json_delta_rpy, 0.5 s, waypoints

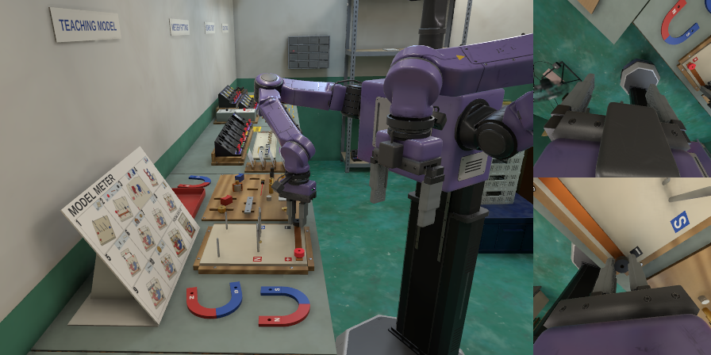R 381 -120 39, 0 0 -100, 50 -86 0, 25. L 464 315 277, 0 0 -100, 0 -100 0, 94. Base. Camera 947 730 558, -45 -82 -35, -87 49 -2

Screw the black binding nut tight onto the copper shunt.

{"right": {"position": {"x": 0.1, "y": 0.0, "z": 0.0}, "rotation": {"roll": 0.0, "pitch": 0.0, "yaw": -69.2}, "grip": 0.00}, "left": {"position": {"x": 0.1, "y": 0.1, "z": 0.1}}}
